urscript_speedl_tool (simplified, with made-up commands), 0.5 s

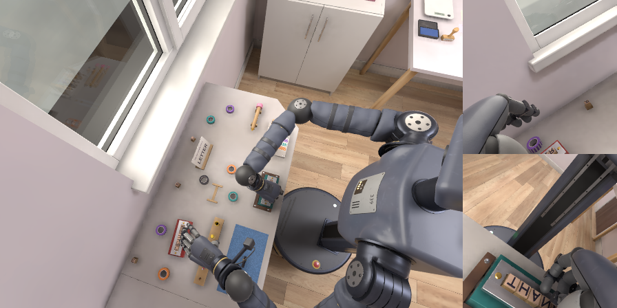R 138 915 191, 1 100 1, 95 0 -31, 9, tips 18 30 106, 18 64 106, 7 44 75, -10 40 66, -21 39 60. L -117 786 15, -22 91 36, 83 37 -42, 96, tips 15 12 123, 21 -106 124, 4 -106 125, -13 -107 122, -28 -104 102. Base. Camera 1720, -2 93 37, 100 2 0

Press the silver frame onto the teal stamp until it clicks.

right: speedl(in_tool([0.001, 0.001, 0.015, 0.00, 0.00, 0.00]), a=5)
right: rq_move(241)
right: set_thumb([0.001, 0.006, -0.003])
right: set_index([0.002, -0.003, -0.001])
right: set_middle([0.000, 0.000, -0.005])
right: set_ring([0.000, 0.000, -0.005])
right: set_little([0.000, 0.000, -0.005])
left: speedl(in_tool([0.000, 0.000, 0.000, 0.00, 0.00, 0.00]), a=5)
left: rq_move(0)
left: set_thumb([0.000, 0.000, 0.000])
left: set_index([0.000, 0.000, 0.000])
left: set_middle([0.000, 0.000, 0.000])
left: set_ring([0.000, 0.000, 0.000])
left: set_little([0.000, 0.000, 0.000])
set_base([0.000, 0.000, 0.000])
